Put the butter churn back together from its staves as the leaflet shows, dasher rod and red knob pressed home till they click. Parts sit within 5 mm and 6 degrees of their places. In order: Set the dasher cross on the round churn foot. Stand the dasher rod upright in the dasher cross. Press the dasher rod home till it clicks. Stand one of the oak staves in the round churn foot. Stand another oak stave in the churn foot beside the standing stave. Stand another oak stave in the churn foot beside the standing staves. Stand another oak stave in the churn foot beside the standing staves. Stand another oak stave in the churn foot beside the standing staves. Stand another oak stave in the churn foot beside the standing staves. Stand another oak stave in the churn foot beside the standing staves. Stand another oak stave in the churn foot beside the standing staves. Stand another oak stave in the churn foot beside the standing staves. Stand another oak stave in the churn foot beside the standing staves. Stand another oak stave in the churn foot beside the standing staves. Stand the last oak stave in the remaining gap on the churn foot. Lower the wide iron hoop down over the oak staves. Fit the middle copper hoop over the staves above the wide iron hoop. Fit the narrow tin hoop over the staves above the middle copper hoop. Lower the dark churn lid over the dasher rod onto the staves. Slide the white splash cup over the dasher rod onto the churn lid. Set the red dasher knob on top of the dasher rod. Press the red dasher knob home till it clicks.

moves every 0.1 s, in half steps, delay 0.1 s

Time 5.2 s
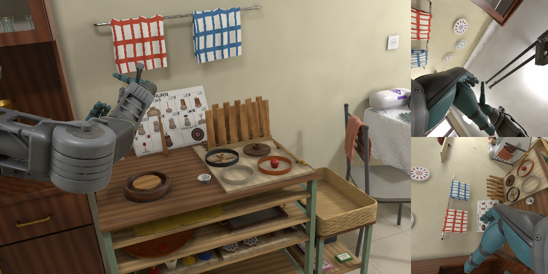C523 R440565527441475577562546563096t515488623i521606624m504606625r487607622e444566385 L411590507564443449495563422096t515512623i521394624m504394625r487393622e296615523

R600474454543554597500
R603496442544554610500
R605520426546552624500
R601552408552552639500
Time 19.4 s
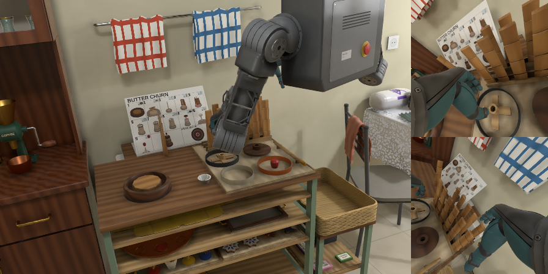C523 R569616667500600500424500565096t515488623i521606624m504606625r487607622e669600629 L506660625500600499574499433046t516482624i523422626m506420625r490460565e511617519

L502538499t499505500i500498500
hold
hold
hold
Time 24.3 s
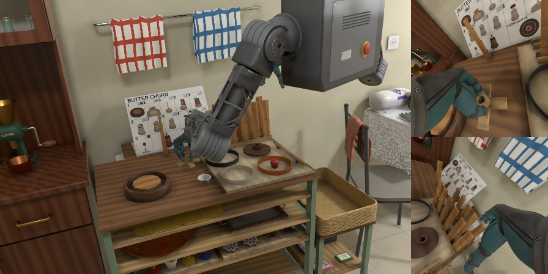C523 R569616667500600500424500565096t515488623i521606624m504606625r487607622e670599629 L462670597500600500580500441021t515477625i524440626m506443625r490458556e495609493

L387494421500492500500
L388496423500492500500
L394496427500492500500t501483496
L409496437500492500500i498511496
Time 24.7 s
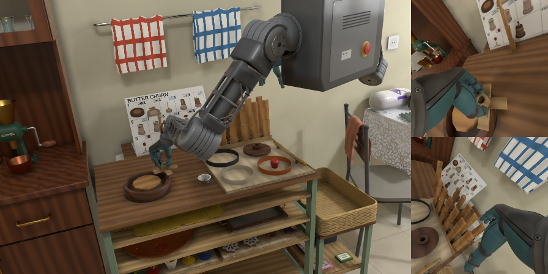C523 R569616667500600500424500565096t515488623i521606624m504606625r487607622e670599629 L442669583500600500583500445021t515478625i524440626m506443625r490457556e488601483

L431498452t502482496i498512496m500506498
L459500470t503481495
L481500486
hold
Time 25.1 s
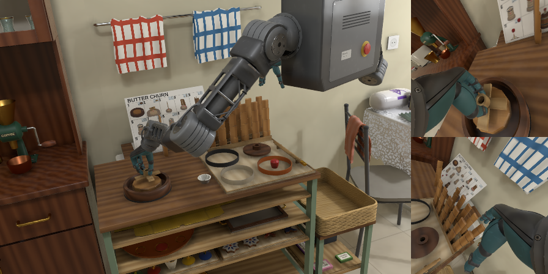C523 R569616667500600500424500565096t515488623i521606624m504606625r487607622e670599629 L425669572500600500585500448020t514477624i525440626m506443625r490457556e484596480

hold
hold
L500500500500498500500
hold
hold
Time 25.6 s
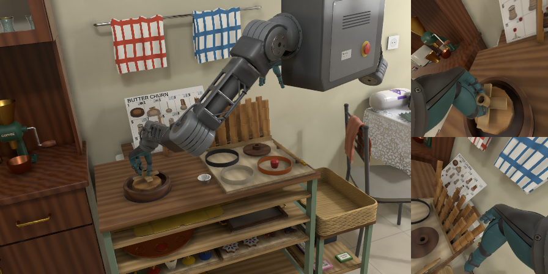C523 R569616667500600500424500565096t515488623i521606624m504606625r487607622e670599629 L424668571500600500586500448020t514477624i525440626m506443626r490457556e484596480

L500510500501496502500i497513495
L500522500503492503500
L502526499
L502520499501496502500
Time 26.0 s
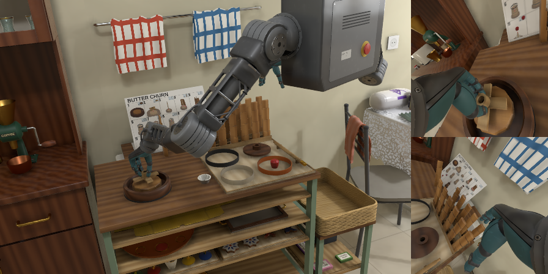C523 R569616667500600500424500565096t515488623i521606624m504606625r487607622e670599629 L424670571499600501587501450020t514477624i525440626m506443626r490457556e485598480

L499516498
L500514500
L501510502
hold
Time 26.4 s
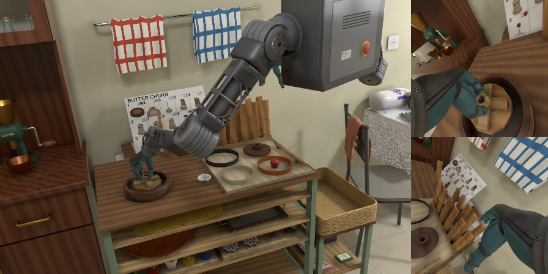C523 R569616667500600500424500565096t515488623i521606624m504606625r487607622e670599629 L424674571499600501588502453020t514477624i525440626m506443626r490457556e487599481

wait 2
Lt502490498i498507498m500503499
L499498498t500501500i500501500m500501500
Lt500502500i500498500m500498500
Lt500503500i500496500m500496500
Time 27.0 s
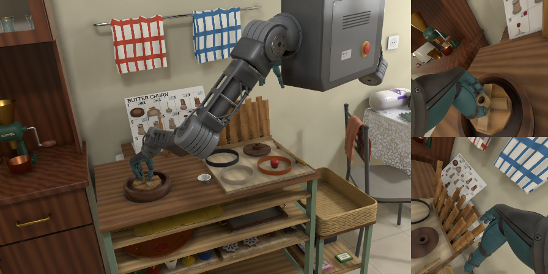C523 R569616667500600500424500565096t515488623i521606624m504606625r487607622e670599629 L424674571498600501588502453023t514479624i525439626m506443626r490457556e487600482

Lt500508499i501487499m500483499r500501502
Lt501511500i499483499m500481500r500501505
Lt501505500i499488499m500486500r500501505
Lt501497500i499495500r500501505
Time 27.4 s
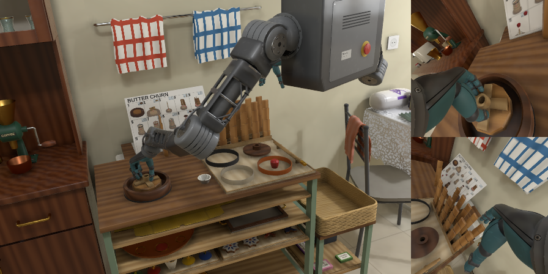C523 R569616667500600500424500565096t515488623i521606624m504606625r487607622e670599629 L424674571498600501588502453048t515488624i525425625m506425625r490458559e487600482

L501486502t500495500i499500500r500501505
L503460501r500501504e486482484
L512446503500504500500r500501503
L530450509500514500500
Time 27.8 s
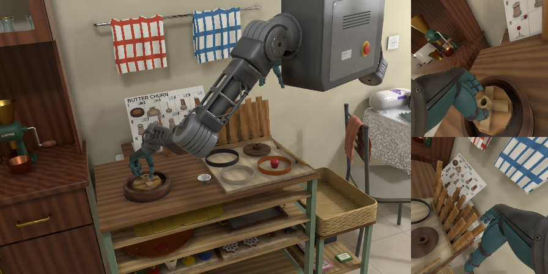C523 R569616667500600500424500565096t515488623i521606624m504606625r487607622e670599629 L424669571498600502588502452046t515484624i524423625m506423626r490459565e486598480

L562466521500526500500
L593484533501540497500
L616496541499550498500
L627500545499554498500
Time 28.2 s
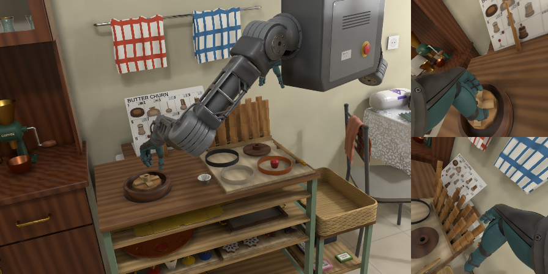C523 R569616667500600500424500565096t515488623i521606624m504606625r487607622e669599629 L439664576499600502576502435046t515484624i523423625m506423626r490460566e484594475

L629500546500556500500
L631502545502556499500
L631500545502558499500
L632500547499558498500
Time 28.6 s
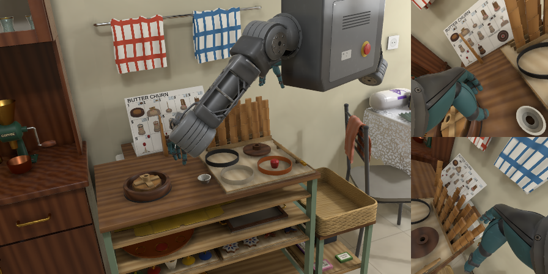C523 R569616667500600500424500565096t515488623i521606624m504606625r487607622e669599629 L465664585499600502545502411046t515484624i523423625m506423626r490460566e485594474

L630500548499556498500
L630500548499556498500
L631500545500556500500e493516549
L631498545500558500500
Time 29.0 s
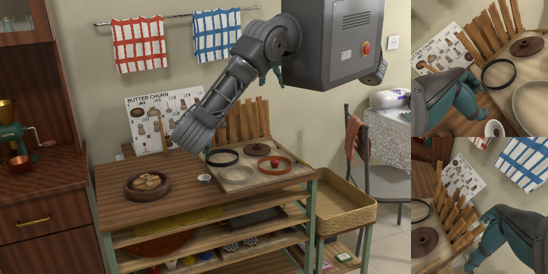C523 R569616667500600500424500565096t515488623i521606624m504606625r487607622e669599629 L492664594500600501507501400046t515484624i523423625m506423626r490460566e484597480

L632500547500556500500
L632500547499556498500
L632500547499556498500
L629500546500558500500
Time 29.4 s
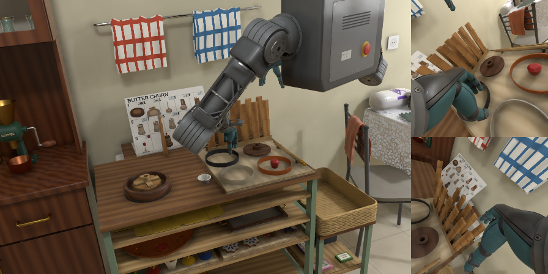C523 R569616667500600500424500565096t515488623i521606624m504606625r487607622e669600629 L515664601500600501472501404046t515484624i523423625m506423626r490460566e484601493

L631500545500556500500
L634500546500556500500
L632498547500556500500
L632498547500556500500
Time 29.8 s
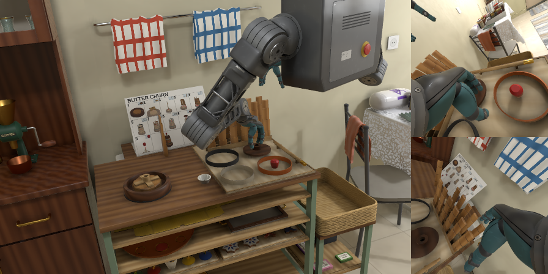C523 R569616667500600500424500565096t515488623i521606624m504606625r487607622e669600629 L546664612500600500433500426046t515484624i523423625m506423626r490460566e489606512

L629500544500556500500
L623500542500554500500
L604500538500544500500
L580498528500534500500
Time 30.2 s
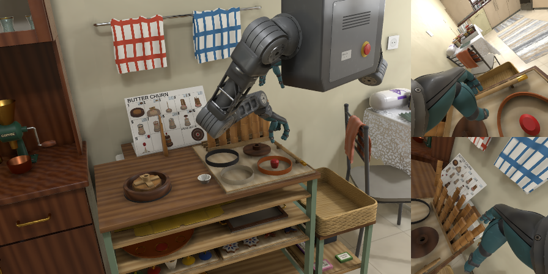C523 R569616667500600500424500565096t515488623i521606624m504606625r487607622e669600629 L568664619500600500412500453046t515484624i523423625m506423626r490460566e500607535

L550500515500522500500
hold
L504500500
hold
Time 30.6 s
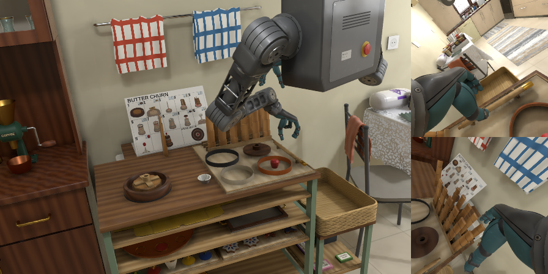C523 R569615667500600500424500565096t515488623i521606624m504606625r487607622e669600629 L580664623499600500405499469046t515484624i523423625m506423626r490460566e508606545

hold
hold
hold
Lt500495500i500505500m500505500
L500502500
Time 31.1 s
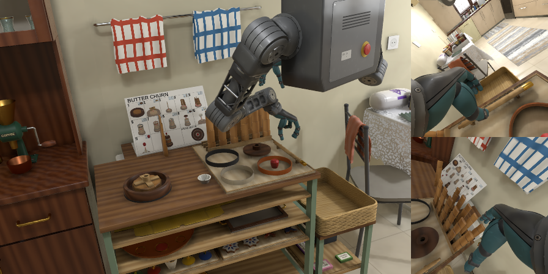C523 R569616667500600500424500565096t515488623i521606624m504606625r487607622e669600629 L580664623500600500405500469045t515483624i523423625m506423626r490460566e508606545

L502520504i500505500m500505500
L502542505t500499500i501500500m500501500
L505558507t501491498i500504499m500505498r500500499
L504560505t500498500i500502500m500502500r500500501
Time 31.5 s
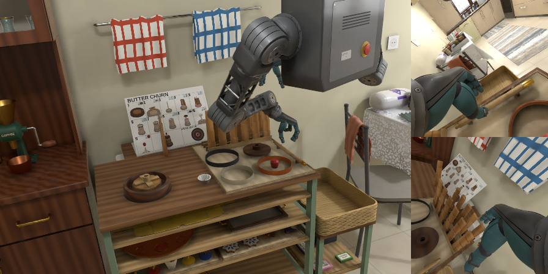C523 R569616667500600500424500565096t515488623i521606624m504606625r487607622e669600629 L581670624500600500405500469035t515479624i524428625m506428625r490460566e509606545

L502556504t500491499i499505500m500505499r500500499
L501546502t499503501i500499501m500499501r500500501
L500536500i500499500
L500526500t500504501
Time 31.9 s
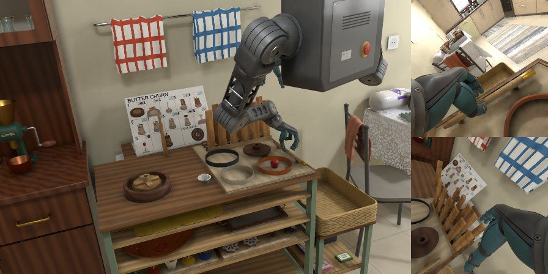C523 R569616667500600500424500565096t515488623i521606624m504606625r487607622e669600629 L581680624500600500405500469028t515474624i523431626m506431625r490460566e514608545

L498516501
hold
hold
hold
hold
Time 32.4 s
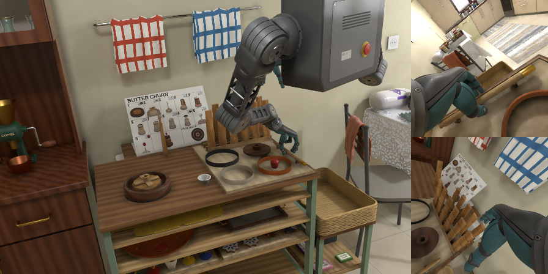C523 R569616667500600500424500565096t515488623i521606624m504606625r487607622e669600629 L581683624500600500405500469031t515476625i524430625m506430625r490460566e516608546

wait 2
Lt500494500i500504500m500505500
hold
Lt500494500i500504500m500505500
Lt500495500i500504500m501505500
Lt500496500i500504500m501505500
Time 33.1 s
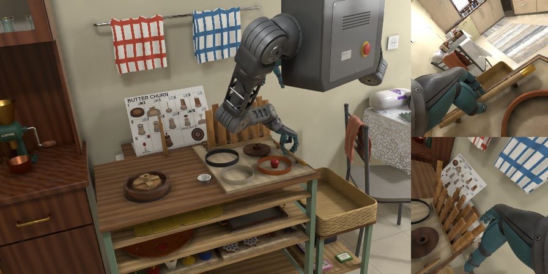C523 R569616667500600500424500565096t515488623i521606624m504606625r487607622e669600629 L581683624500600500405500469020t515470625i524434625m506435626r490460567e516608545

Lt500495500i500504500m500506500
Lt500500499i500505500m500506500
Li500505500m500501499
Li500505500
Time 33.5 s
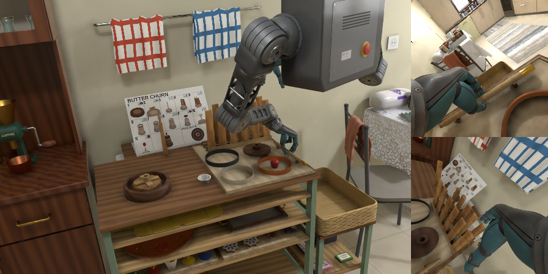C523 R569616667500600500424500565096t515488623i521606624m504606625r487607622e669600629 L581683624500600500405500469013t515469625i524440625m507441626r490460567e516608545

Lt500499500i500501500m500502499
Lt501492498i499503498m499506498r500500499
Lt501484496i499506497m499509497r500500497
Lt502479493i498509497m499510496
Lr500500497
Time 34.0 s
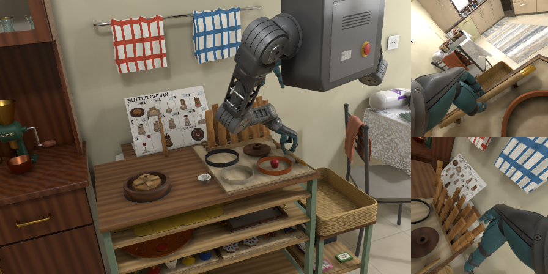C523 R569616667500600500424500565096t515488623i521606624m504606625r487607622e669600629 L581683624500600500405500469011t515468624i524442625m506442625r490460565e516608545

L500486500i498509497m499511496r500500497
L499460498500498500500m500511495r500500497
L484438494503492503500t502482494m500511495r500500497
L461424486510484507500
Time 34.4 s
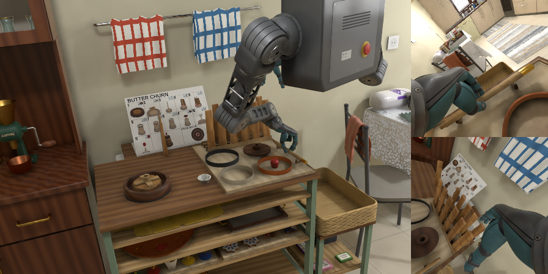C523 R569616667500600500424500565096t515488623i521606624m504606625r487607622e669600629 L581680624500600500405500468010t515467624i523442625m506442626r490460561e514608545

L432428473516474512500r500499497
L407440462521464517500
L391454456525458522500
L386458454527456523500r500499498
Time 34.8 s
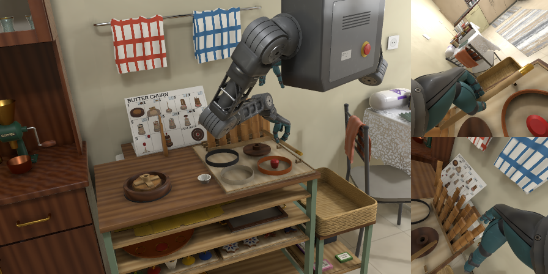C523 R569615667500600500424500565096t515488623i521606624m504606625r487607622e669600629 L568666620491599510412497452010t516468624i523442625m507442626r490459558e500608533

L384456455527454523500
L384458455526454524500
L385458457525454526500
L386460458522454530500
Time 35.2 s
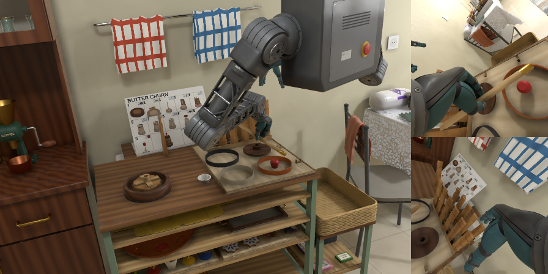C523 R569616667500600500424500565096t515488623i521606624m504606625r487607622e670600629 L547657613473594521430496429010t516468624i523442625m507442626r490458556e491607510

L384460459518454531500
L382460460517454534500
L380460461513454536500
L381464463510452537500t500481494i499509497r499499500e497490469
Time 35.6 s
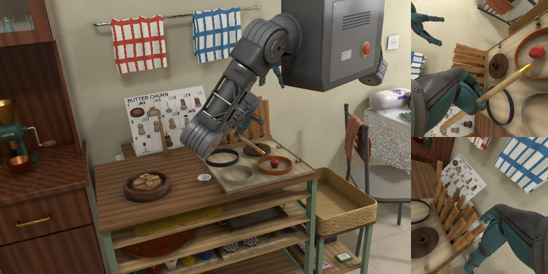C523 R569616667500600500424500565096t515488623i521606624m504606625r487607622e670600629 L519647603445581521461497408010t516468624i523442625m507442626r490458556e489605494

L379468463506452539500
L377472464503452538500
L377478462499452538500
L375480463495450539500
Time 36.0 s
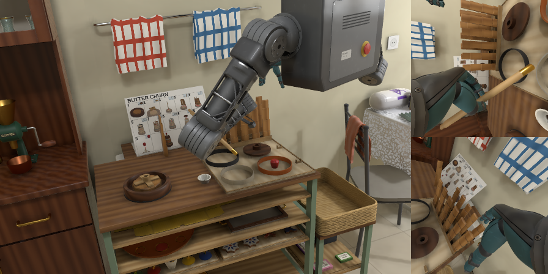C523 R569616667500600500424500565096t515488623i521606624m504606625r487607622e670599629 L494639595423564504493498400010t515468624i523442625m507442626r489457556e489603489

L373484464491450539500e494502522
L371486465486450539500e489500531
L368486464483450536500
L368488464480450535500
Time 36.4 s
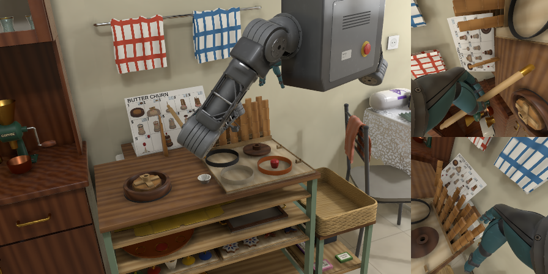C523 R569616667500600500424500565096t515488623i521606624m504606625r487607622e670599629 L468634587413541473528497404010t515468624i524442625m507442626r489457556e487603491

L368490464480450535500
L369490466480452533500
L381494467481456530500
L402502471484464524500i499508497m499511494e489494551
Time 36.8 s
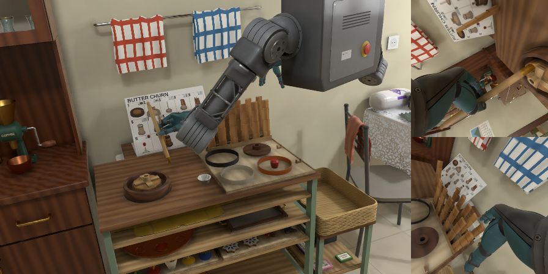C523 R569616667500600500424500565096t515488623i521606624m504606625r487607622e669599629 L442630578421516441559497420010t515468624i524442625m507442626r489457556e486603500

L432518480488474516500
L460536489492486508500
L485538496497494503500
L497524499
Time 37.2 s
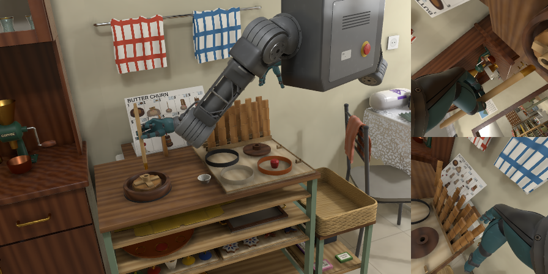C523 R569615667500600500424500565096t515488623i521606624m504606625r487607622e669599629 L427632573433500426574500433010t515468624i524442625m507442625r489457556e485603508

hold
hold
L500500500499500498500
hold
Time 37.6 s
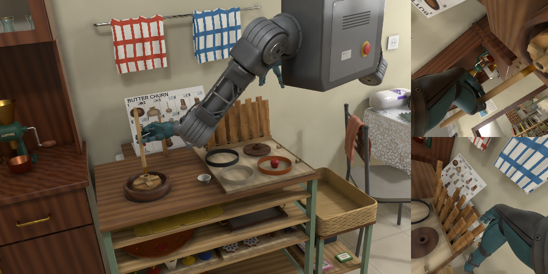C523 R569615667500600500424500565096t515488623i521606624m504606625r487607622e669599629 L426635573433500425575501433010t515468624i524442625m507442625r489457556e486604510

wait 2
L499500498
L499504494
L499506494
L500508496
